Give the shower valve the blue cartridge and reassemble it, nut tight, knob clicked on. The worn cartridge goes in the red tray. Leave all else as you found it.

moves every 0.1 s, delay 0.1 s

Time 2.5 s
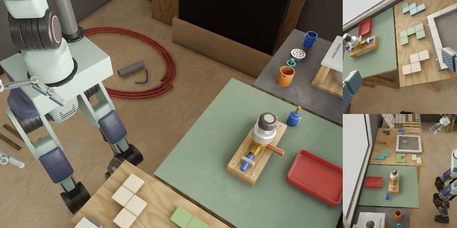C551 R433635349576562481454530417138e406539428

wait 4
Re496500502
hold
hold
Re495500502
hold
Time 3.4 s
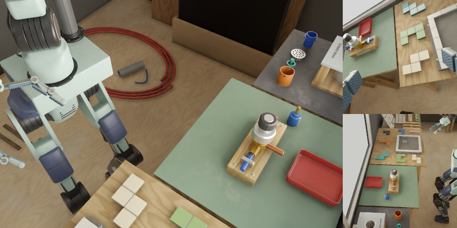C551 R433635349576562481454530417138e405539429

Re495500502
R504501501500500501460
R515503505501499502460
R528505509501498504460
R540507513501496506460e484502519
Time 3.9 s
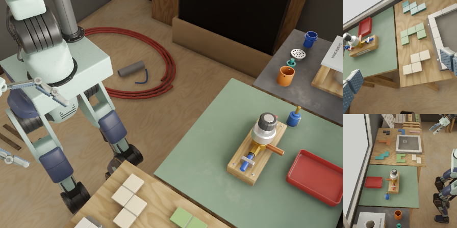C551 R436636350575563481454530416130e402539431

R547508516501495507466e485503515
R551508517502495508500
R552509517502494509500
R552509517502493509500
R551509516501493507500
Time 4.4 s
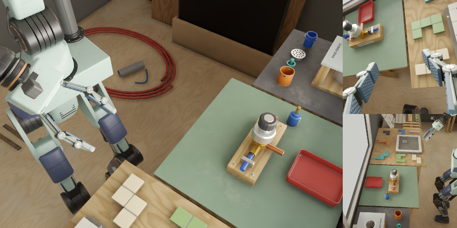C551 R461640358567574490458526413084e398540436

R551508517501492506500
R551508517500492505500
R552509516499492504500
R552508517498492502500
R552508517497492500500
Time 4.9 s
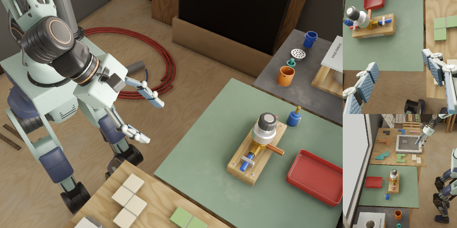C551 R489645367558582500468522408084e409539428

R551508516496492498500
R552508516495492497500
R552508516494492496500
R553508516493492495500
R553508515493493494500
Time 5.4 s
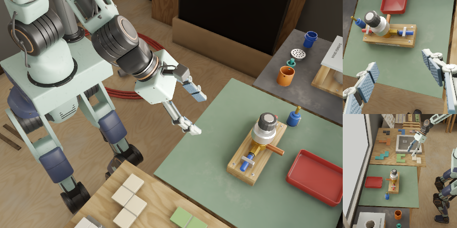C551 R518649376559581502483515403084e424540422

R552508515493494494500e532508495
R552508516493494494500
R551508515493495494500
R543507512495496495500
R532504509497497497500
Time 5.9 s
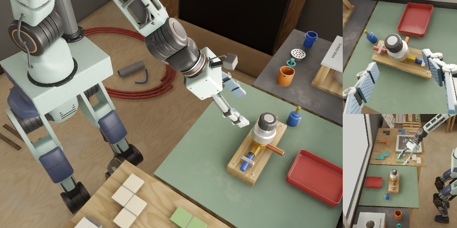C551 R546654384566575499495503400084e441545418

R519502505
R509500501499500499500
hold
R500499500
hold
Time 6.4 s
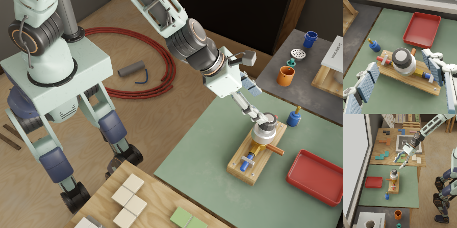C551 R556655387568573498498500400084e447548417

R502503500500500500480
R506509499
R510516499
R514521500
R515523500
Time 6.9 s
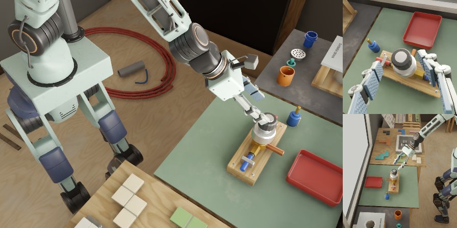C551 R558659387568573498498500400064e450550415

R515522500
R512519499
R509514500
R505508500
R503502500
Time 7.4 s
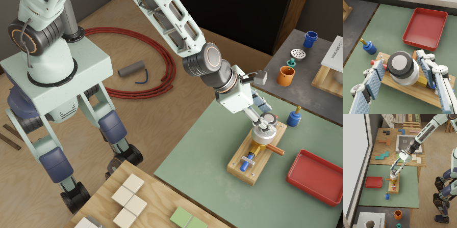C551 R565670387568573499498500400064e459556410

hold
hold
R500500500500500500460
R500500500500500500460
R500500500500500500460
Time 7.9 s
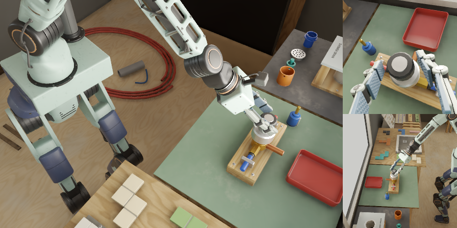C551 R566671387568573498498500400063e460557410

R499500500500500500460
R500500500500500500490
R500500500500500500490
R500500500500500500490
hold
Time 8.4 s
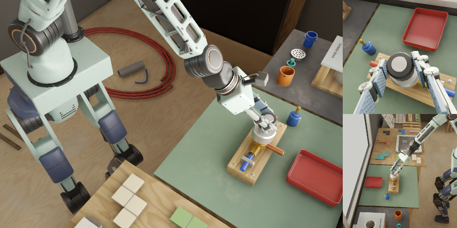C551 R566671386568573498498500400046e460557410

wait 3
R500494500
R499487500
R499479500
R499472500
R499484501
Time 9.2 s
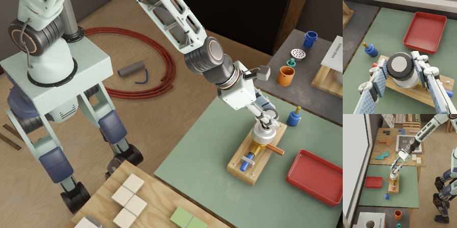C551 R565664386568573498498500400046e458555411

R501490501
hold
R500498500
hold
R500500500
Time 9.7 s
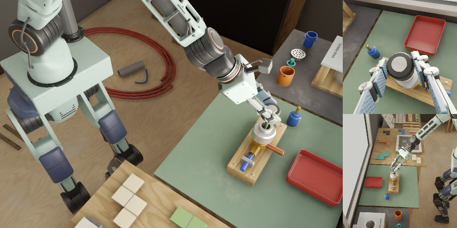C551 R566661386568573498498500400046e456553414

R499500502
R496502511
R493503522500499500500
R490504535500498500500
R486507544500497500500
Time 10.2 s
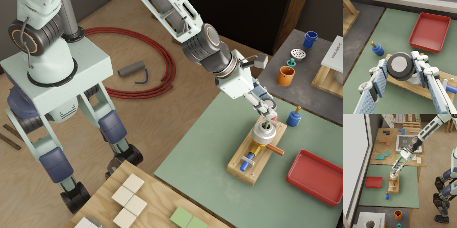C551 R564662393568573499498500400046e454552415

R486512545500497500500
R488517541500497500500
R491523532500497500500
R493528523500498500500
R495537514501498500500
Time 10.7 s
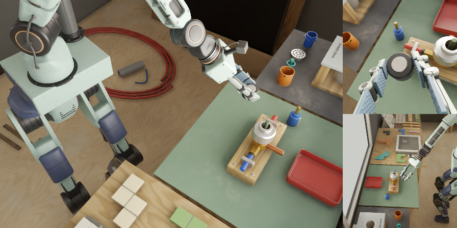C551 R558670414568573502504500400046e455551426

R497544508500498500500
R499549503500498500500
R500551501500498500500
R500544500
R500533500
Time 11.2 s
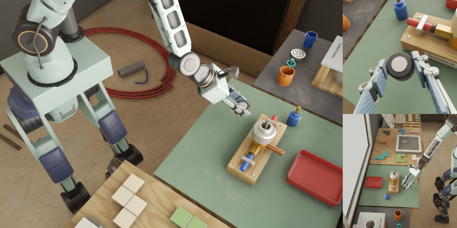C551 R556696418568573506508500400046e473564434

R500522500
R500514500
R499506500
R499501500500500500520
R500500500
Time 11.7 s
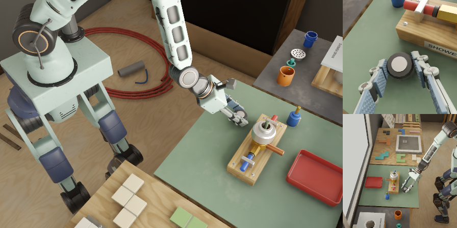C551 R556705418568573506508500400046e480573436

hold
hold
hold
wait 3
R500490500
R500480500
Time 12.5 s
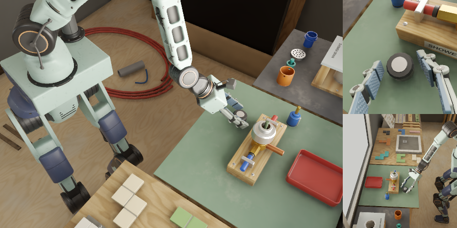C551 R556705418568573506508500400066e480573435

R500468500500501500500
R500460500500502500526
R499459499500505500500
R500463496500507501500
R501468492500508501500
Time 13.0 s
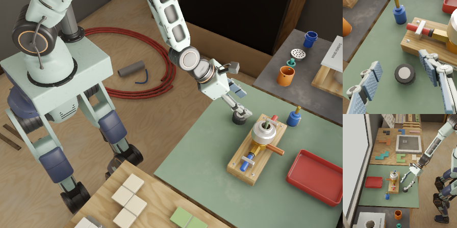C551 R556687417569573503504500400078e468560434

R502472487500509500500
R502478482500509500500
R503482477500508500500
R504487472500508500500
R504492468500509500500
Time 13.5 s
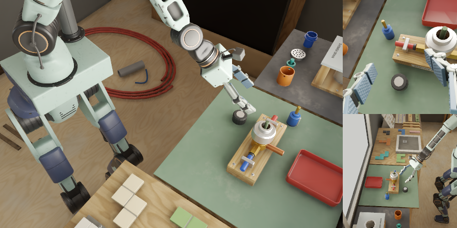C551 R557673409568573492488500401092e458553433

R504496464500509500500e504503496
R504498462500509500500
R503499470500506500500
R503500480
R501500490
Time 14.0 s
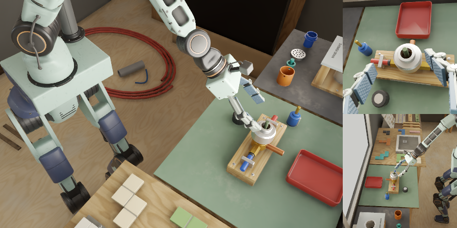C551 R559671391565573482473501404092e459554428

hold
R500499500
hold
R501501499500501500490
R504508499
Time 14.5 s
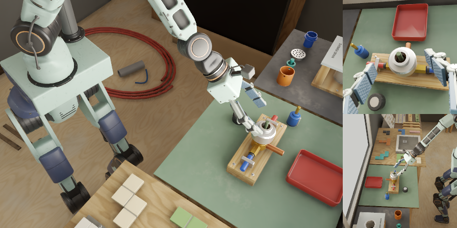C551 R559670389565573482473500404092e460554426

R508517499
R511524498
R513525497
R511521497
R507514498
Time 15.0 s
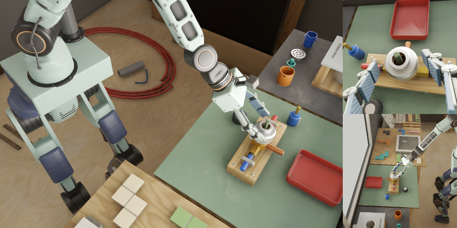C551 R564680388565574481472500404082e469561428

R503507499
hold
hold
R499500500500500500460
R500500500500500500460
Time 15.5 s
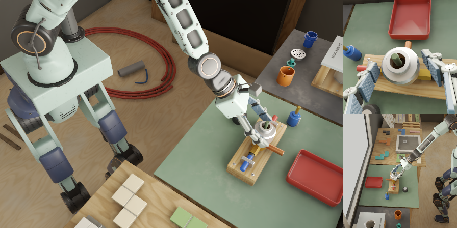C551 R566684387565573481472500404082e472564429

R500500500500500500460
R500500500500500500460
R500500500500500500460
R500500500500500500490
R500500500500500500490
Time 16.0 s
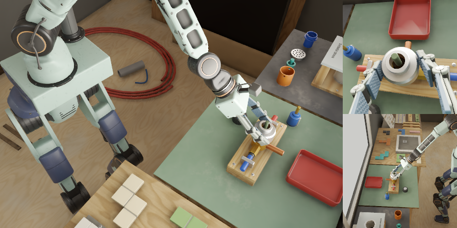C551 R566684387565573481472500404064e472564429

R500500500500500500490
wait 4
R500489500
R500477500
R500465501
R500461500
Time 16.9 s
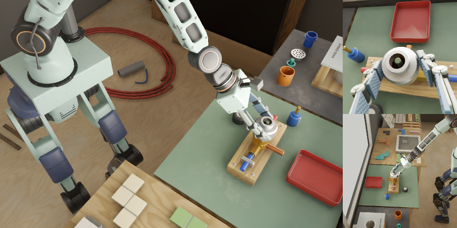C551 R566677387565573481472500404063e469561427

R500466500
R500477499500499500500
R500489500
R500496500
hold
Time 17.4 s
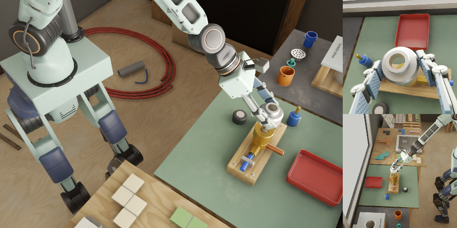C551 R566664387565573482473500404063e458554419

hold
R495493502
R488488505
R474491509500498500500
R464501512500497500500
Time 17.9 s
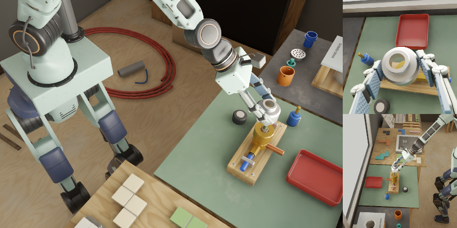C551 R562661388566573482473500404063e454551419

R462510513500496500500
R465518513500495501500
R473526509500495501500
R479532507500495501500
R486540505500495501500
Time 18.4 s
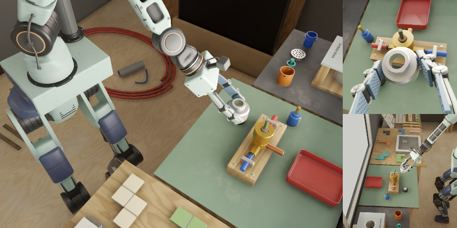C551 R544670395567573488482500402063e449548428

R492546503500495500500
R497552501500495500500
R499552500500496500500e546536496
R500545500500497500500e538534496
R500534500e527528499
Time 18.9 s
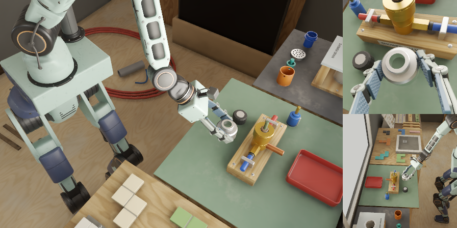C551 R541696396567574494490500400063e470562429

R499523500e518519500
R500514500e511512501
R500506500e505505501
R499502500500500500521e501501500
Re499500500
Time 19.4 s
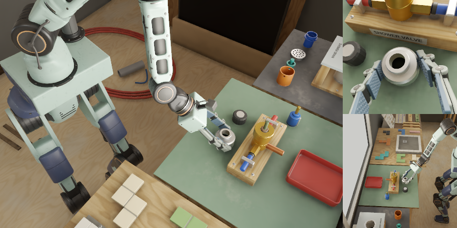C551 R541705396568573494491500400063e479572428

hold
hold
hold
hold
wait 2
R501491500
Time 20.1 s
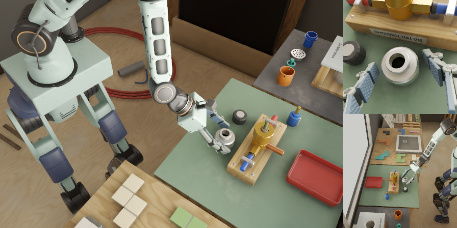C551 R541705396568574494491500400085e479572428

R501480500
R502471499499500501500
R503469499499500502500
R503480500500499502500e485485506
Re500499518
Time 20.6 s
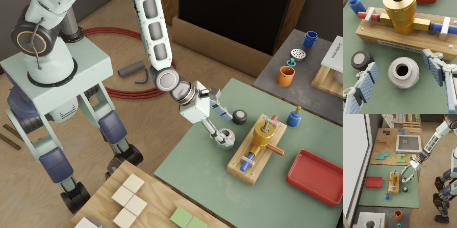C551 R542693395566575494491499400085e470562428

R501500500e509508526
Re510510528
Re509512530
Re509515531
Re509517532
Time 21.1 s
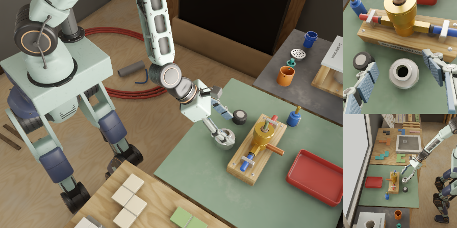C551 R542692395566575495492500400085e473565441

R500500500500501500496e510519533
R503494500500499504500e500506520
R507484500499497510500e486485498
R510477497498496514500e481476487
R514476494498495515500e490488494
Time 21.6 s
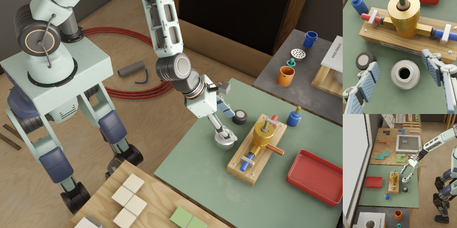C551 R544688395558581496495498400081e473568451

R515480494498495516500e503505505
R515483494498495517500
R519483493499494520500
R524482490499493523500
R524484489500494521500
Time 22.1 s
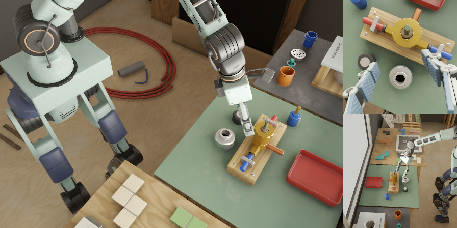C551 R554676392528596498507496400081e476572452

R523485490500494517500
R522486492501495515500
R519489494501496510500
R515492495501498504500
R509494497501499501500
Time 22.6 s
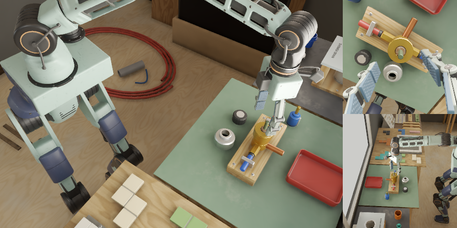C551 R565669387500600500517500401081e491591437

R504498499
hold
R500500501500500499500
hold
hold
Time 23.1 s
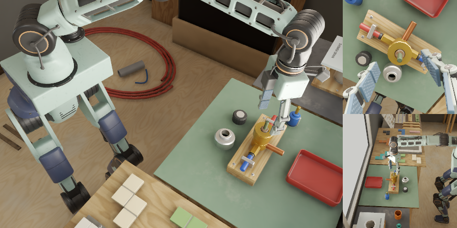C551 R567668386500600500517500401081e492593433

R501510500500500500492
R500520500
R500529500500499500500
R500530501
R500525501
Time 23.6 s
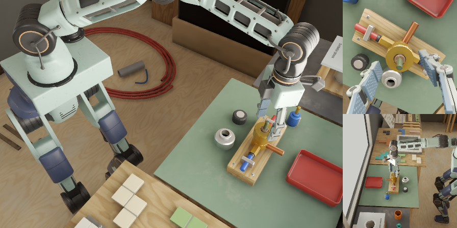C551 R567677386500600500518500402073e493596434

R500517501
R500508500
hold
hold
R501500500500500500460
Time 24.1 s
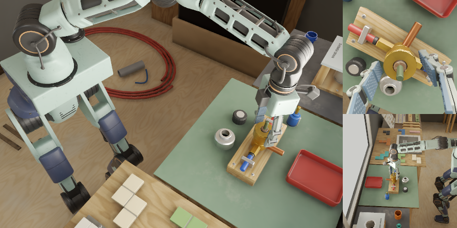C551 R567684387500600500518500402073e494598435

R501500500500500500460
R500500500500500500460
R499499500500500500460
R499499500500500500490
R499499500500500500490
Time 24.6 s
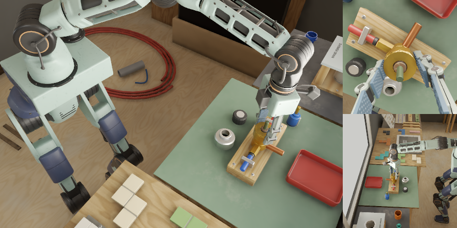C551 R567684387500600500518500402054e494598435

R499499500500500500490
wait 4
R499499500500492500500
R499498500500482500500
R499498500500467500500
R499498500500453500500e498495497
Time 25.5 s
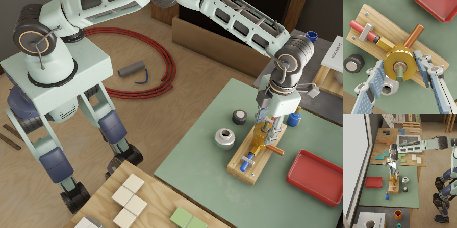C551 R567684387500600500530500405054e494598434

R499498500500446500500
R499498500500446499500
R500498500500445499500
R500498500500446499500e497493495
R500498499500445499500
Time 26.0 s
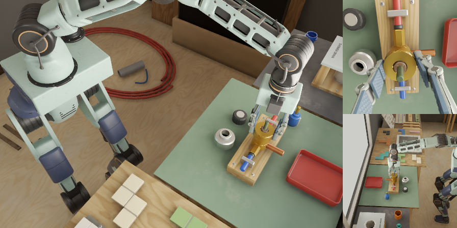C551 R567684387500600500595500470054e493595431

R500498499500446499500
R500498499501445499500
R501498500501445499500
R501498500501445499500e497495493
R501498500501446499500
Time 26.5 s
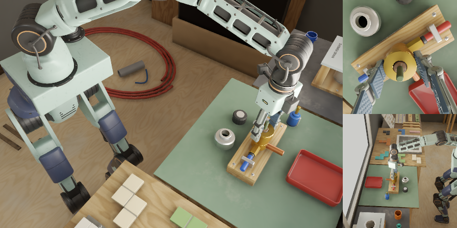C551 R567684387499600499574501567054e492591427

R501498500501446499500
R501499500501446499500
R501499500501446499500
R501499500501445500500
R501499501501446500500e498498491
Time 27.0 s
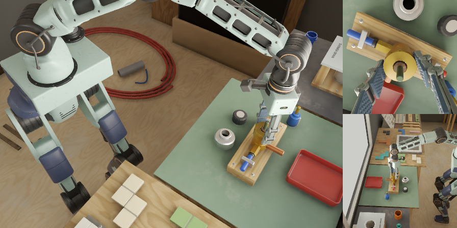C551 R567684387500600499481501598054e490589423

R501499501501446500500
R501499501501445500500
R501499501501446500500
R501499501501445500500e498499490
R501499501501445501500
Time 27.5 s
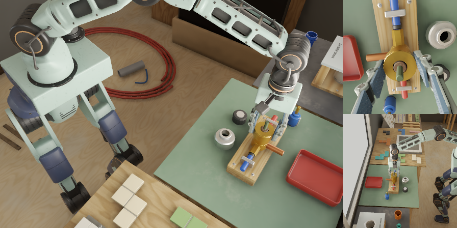C551 R567683386500600499406501535054e488587417

R500499502501446501500
R500499502501445501500
R500499502501445501500
R500499501501449501500
R500499501500469501500
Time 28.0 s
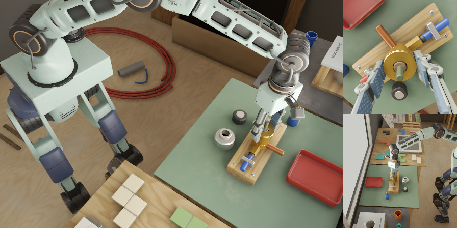C551 R567683386501600499422500437054e486586411

R499499501500489500500
hold
hold
R499499501500500500512
Re502500504
